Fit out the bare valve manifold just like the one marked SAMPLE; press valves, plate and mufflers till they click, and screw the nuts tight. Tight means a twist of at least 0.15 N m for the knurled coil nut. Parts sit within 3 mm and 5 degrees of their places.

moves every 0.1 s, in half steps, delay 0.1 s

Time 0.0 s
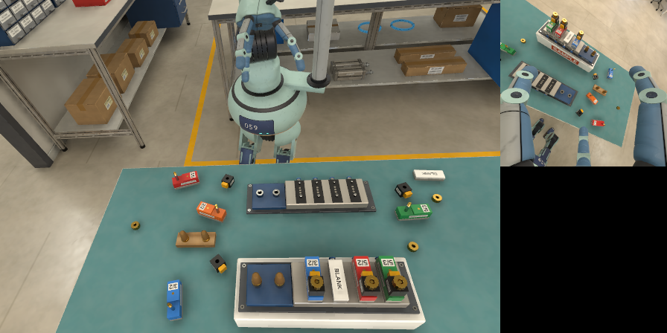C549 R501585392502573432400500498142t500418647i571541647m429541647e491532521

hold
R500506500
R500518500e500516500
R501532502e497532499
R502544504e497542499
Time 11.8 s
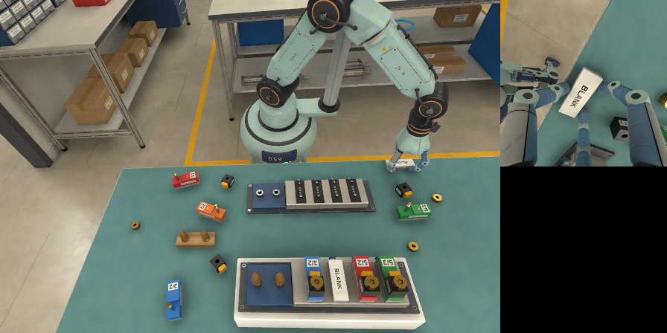C549 R607686403500600500499500400046t500468646i527516647m473515647e546572435

Rt500504500i495497500m505498500
Rt500504500m505497500
Rt500499500i498499500m505497500
Ri500500499m505497500
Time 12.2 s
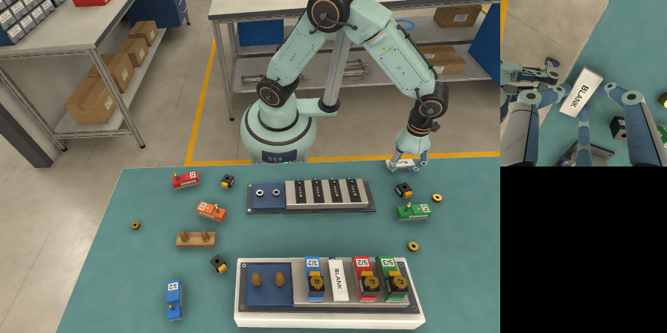C549 R607686403500600500499500400039t500470647i523514647m478514647e546572435

Rm505496500
Rt500504499i496498499m503498499
Rt500508498i492495498m505496497
Rt500512497i488493496m509494495
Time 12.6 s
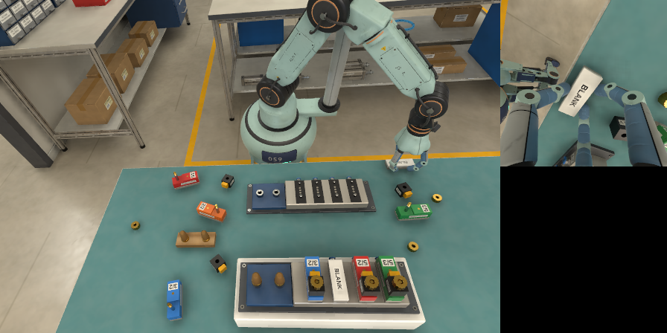C549 R607686403500600500499500400037t500469647i522513646m481512647e546572435

R498496501i491494496m508493495
R498482501499496498500t500511497i494494497m508492496
R495468498497492495500t500510497i497493498m506492497
R478454493489484488500m505492497
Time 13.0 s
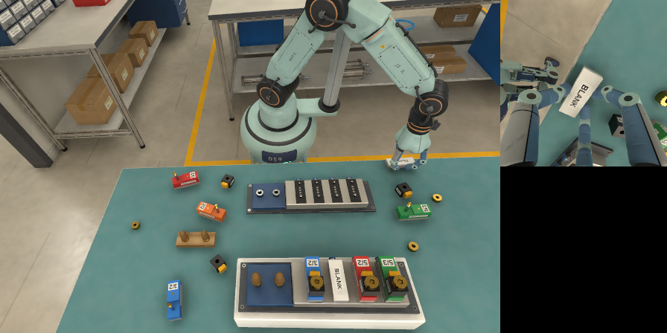C549 R607683403501600499501499400030t500471647i516512645m484512645e545571436

R460450489481474481500m504491497
R445452486469468475500
R436462481463464476500
R430468478466458486500i498493498m503491497
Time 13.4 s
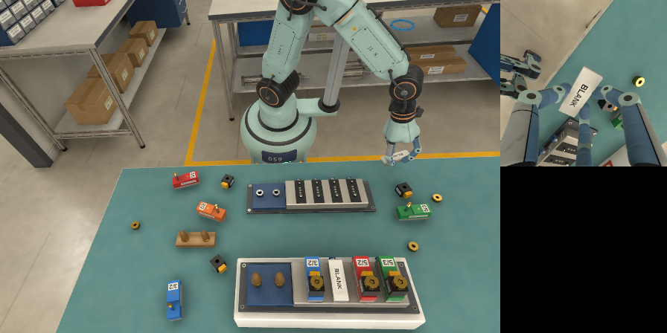C549 R597673399520596481523476405030t500470647i516511645m484511646e524562448

R426472475468454499500
R423478472472452510500i494495497m508494496
R423482472479452520500
R424482471482450525500
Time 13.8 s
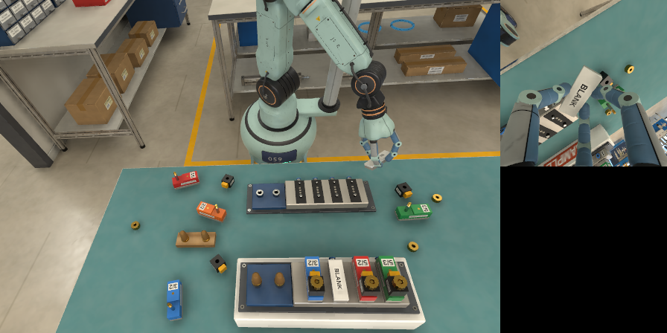C549 R583668394526592470551461423030t500470647i516511645m484511645e513559456

R424484471482450527500
R423488472485452528500
R422490471488452529500
R423490468498452530500
